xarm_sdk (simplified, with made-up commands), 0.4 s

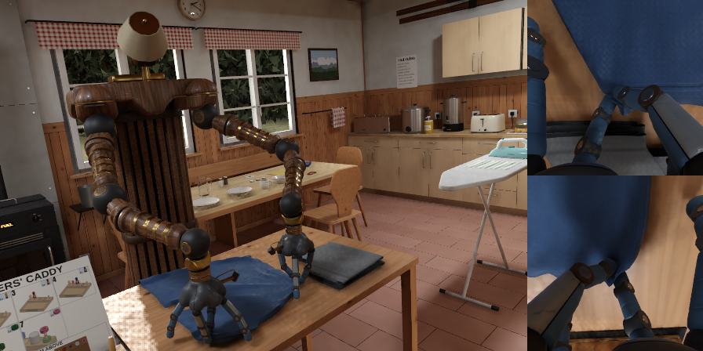R 852 -195 833, -1 0 -100, 71 -71 -1, 0, tips 0 -11 182, 117 0 176, 0 7 183, -117 0 176. L 756 216 827, 0 1 -100, -67 -74 -1, 0, tips 0 10 180, 123 0 175, 0 -9 182, -141 0 161. Base. Camera 1796 -564 1481, -82 53 -20, 56 82 -10
right.set_servo_cartesian([851.8, -195.5, 832.9, -179.6, 0.3, 45.1])
right.set_gripper_position(0)
right.move_thumb(0.0, -11.1, 181.9)
right.move_index(117.4, 0.1, 175.9)
right.move_middle(-0.5, 7.5, 182.7)
right.move_ring(-117.4, 0.1, 175.8)
left.set_servo_cartesian([756.1, 216.0, 827.5, -179.6, 0.3, -41.9])
left.set_gripper_position(0)
left.move_thumb(0.0, 9.6, 179.7)
left.move_index(122.6, 0.0, 175.0)
left.move_middle(-0.3, -9.0, 181.9)
left.move_ring(-141.1, -0.1, 161.3)
base.move(0.0, 0.0, 0.0)

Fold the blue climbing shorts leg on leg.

right.set_servo_cartesian([837.3, -196.4, 869.4, -179.7, 0.2, 45.1])
right.move_thumb(0.0, 27.7, 152.6)
right.move_index(115.3, 0.1, 176.8)
right.move_middle(0.0, -47.8, 137.6)
right.move_ring(-115.3, 0.1, 176.8)
left.set_servo_cartesian([747.0, 214.3, 850.5, -179.8, -0.5, -42.0])
left.move_thumb(0.0, -25.2, 153.6)
left.move_index(129.5, 0.0, 170.2)
left.move_middle(-0.3, 40.9, 137.3)
left.move_ring(-128.7, -0.1, 169.6)
